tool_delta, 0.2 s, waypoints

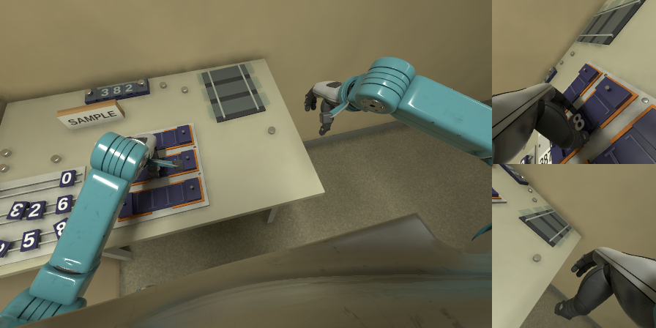R 181 458 380, 0 100 0, -26 0 97, 66, tips 15 6 125, 21 87 125, 4 87 125. L -238 523 277, -10 99 -7, 26 -4 -97, 26, tips 15 -18 124, 15 -74 125, 6 -43 71. Base. Camera 556, 0 88 47, 100 0 0

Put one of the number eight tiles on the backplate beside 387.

R501500499500500500501t500500500i500501500m500500500 L505495499501502500485t501497500i500503500m500500500 B500500500
